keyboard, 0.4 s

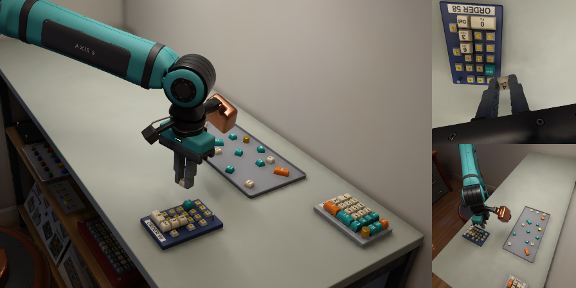R -18 587 842, 0 100 1, -77 0 64, 17. Camera 658, 4 51 86, 100 -8 0

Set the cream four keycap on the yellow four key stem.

> a11 f9 s25 e9 x17
